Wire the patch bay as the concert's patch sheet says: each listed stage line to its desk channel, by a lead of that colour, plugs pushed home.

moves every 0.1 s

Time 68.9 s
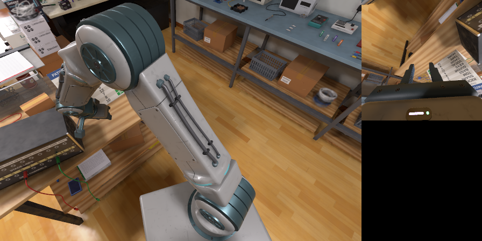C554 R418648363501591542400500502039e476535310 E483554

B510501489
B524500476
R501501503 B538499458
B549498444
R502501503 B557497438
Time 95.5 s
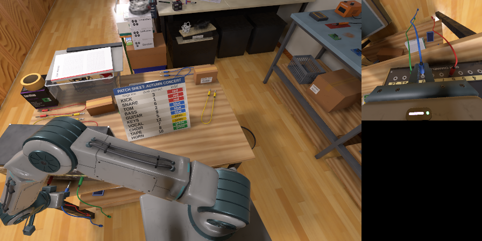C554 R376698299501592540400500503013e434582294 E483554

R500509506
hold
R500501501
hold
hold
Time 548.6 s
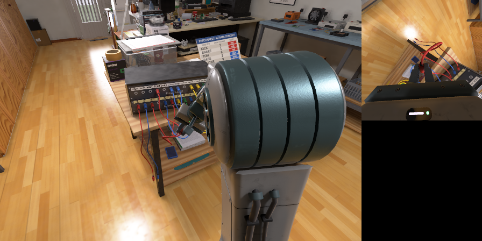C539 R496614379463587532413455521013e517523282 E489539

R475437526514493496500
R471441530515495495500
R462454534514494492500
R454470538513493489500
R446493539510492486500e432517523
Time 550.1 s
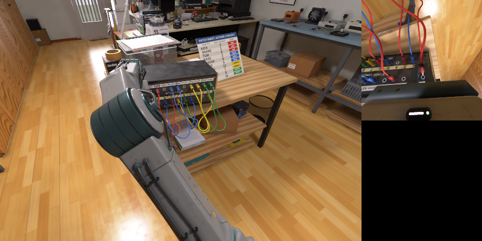C539 R448611423487586550403500474013e475547309 E489539

hold
R500500500
hold
R500500501
R499500504501500500500
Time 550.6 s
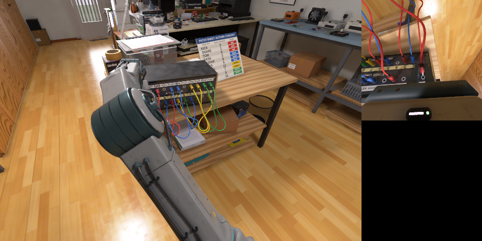C539 R448611424487586550403500474013e475548309 E489539

R499500506
R499500506501500500500
R499500505
R499500506501500500500
R499500506
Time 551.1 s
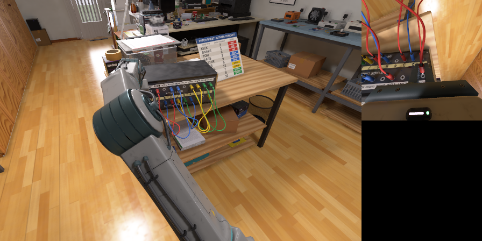C539 R447611426487585551403500474013e474549311 E489539

R498500506
R498499505
R498500506
R499500506
R499500506
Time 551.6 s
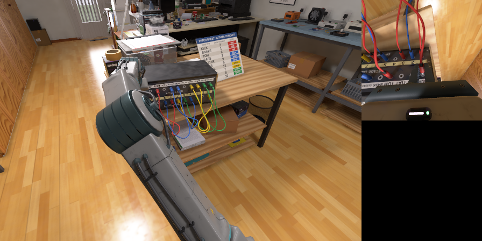C539 R446611430487585551403500474013e474551314 E489539

R499500505
R498500506
R498500507
R498500508e496507505
R498500507
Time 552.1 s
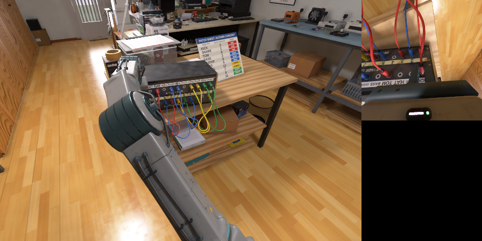C539 R446611432487585551403500474013e473554317 E489539

R498500508
R498500509
R497500510
R497500510
R497500509
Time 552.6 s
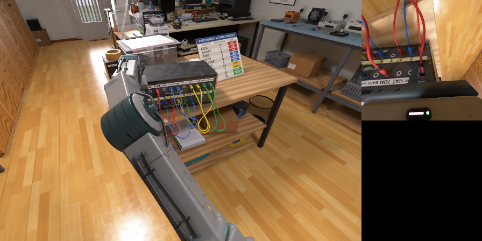C539 R445611435487585550403500474013e472557320 E489539

R497500509
R498500508
hold
hold
hold
R498500504503500501510
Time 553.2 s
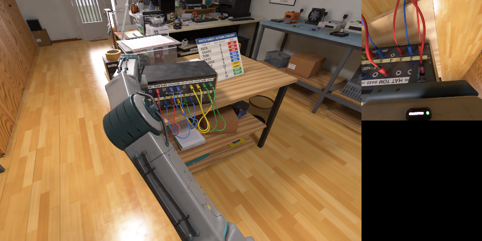C539 R445611436487586550403500475014e472558321 E489539

R499500502
R501501499
R501498497
R502493493
R504487486500500501500
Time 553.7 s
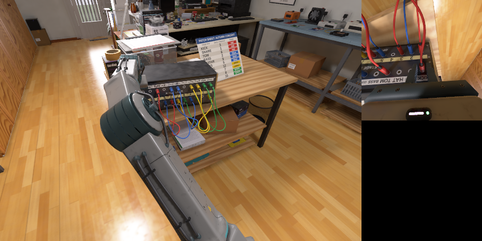C539 R445610435487585552403500474023e473555318 E489539

R509478470500500503500
R512474455499500506503
R515477441498500511500
R518488435497500514500e544453447
R519501431494499516500e553460453
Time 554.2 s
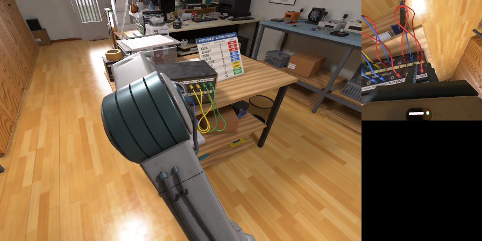C539 R452599407472582550405482475026e486535296 E489539

R519511432490498516500e558468464
R520524436487496514500e553478477
R520535440485495511500
R520546446483496509500
R520552453482498508500
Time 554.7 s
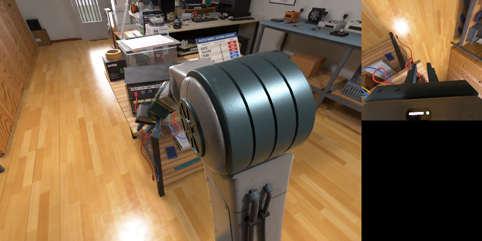C539 R461613378452582530413458476026e510524284 E489539

R517559463482503507500
R515564472482510507500
R512567484482517508500e465518537
R510569494482522509500e458527547
R507570501483524510500e459536555
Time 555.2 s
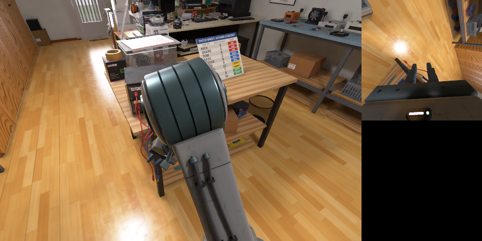C539 R469651365443580515421441517026e498531300 E489539

R507570504483526510500e464544559
R506569505483526510500e470551561
R506570505483526510500e477557560
R506570506482526511500e486563559
R505569508482527512500e495567556
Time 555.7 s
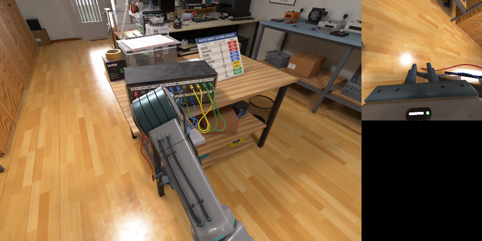C539 R472684367437575519449441562026e483559331 E489539

R503567514481528513500e504568552
R502565521481530514500e512568546
R500561530481531516500
R498556538481532517500
R496549546482533518500
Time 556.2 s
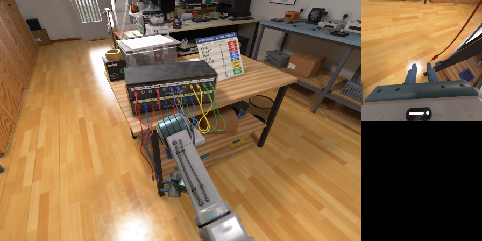C539 R472721382431564533513466593026e491594354 E489539

R494543550484533518500
R494539551486531518500
R494534548487528518500
R496525537491521514500
R498514524494514509500e509522502
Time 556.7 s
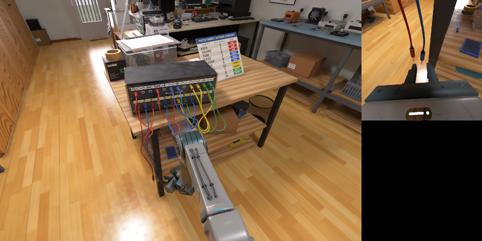C539 R470738402434554552559496580026e506618362 E489539

R498505513
hold
hold
hold
R495502503500500500505
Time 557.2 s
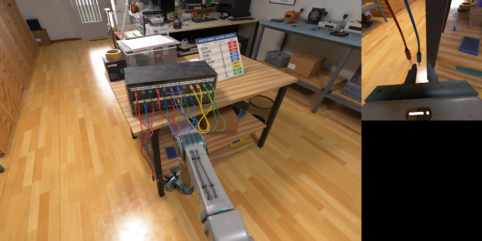C539 R470740406435553554564500577026e506621362 E489539

R490503505
R486502508
R485500511
R486500511
R488500509
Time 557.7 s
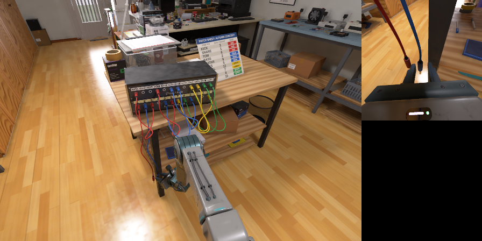C539 R463741411435553554564500577031e504623361 E489539

R492499506
R496499504500501500469
R499500502
hold
hold
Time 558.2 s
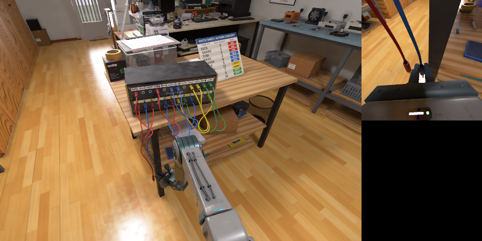C539 R461741412435553555565500576013e503623361 E489539

R501499500501499500500
R507496499502499498500
R517492497504497495500
R531484493508493491500
R543477486511489486500
